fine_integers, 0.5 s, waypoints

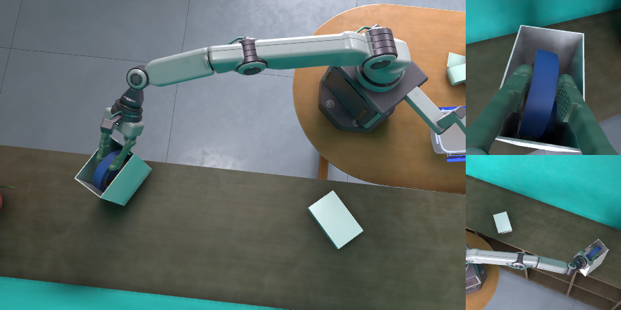R 678 -227 220, 79 32 -52, 27 -95 -18, 24. Camera 570 107 1200, -13 -16 -98, -78 63 0
67819,-22734,22037,-25009,-2246,-13542,2431

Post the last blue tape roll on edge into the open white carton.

67802,-22672,21772,-25020,-2254,-13539,3439
